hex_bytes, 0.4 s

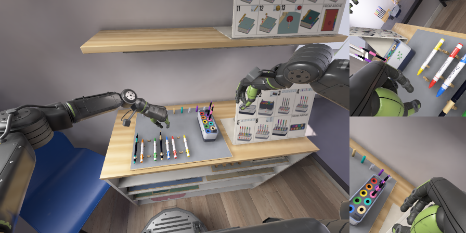R 261 313 377, 0 100 1, -14 -1 99, 13, tips 20 24 125, 21 61 126, 5 43 114, -9 34 64, -20 35 59. L -59 493 413, 20 97 17, -97 17 17, 1, tips 21 -37 125, 21 -68 126, 5 -37 69, -9 -34 64, -20 -36 59. Base. Camera 587, 0 72 70, 100 0 0

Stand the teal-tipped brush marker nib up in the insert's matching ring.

800800800800800800DC980080080080080080080080080080080080080080080094DC1D7FD6FCBD05C3FE1800800800800800800800800800800800800800800800800800800
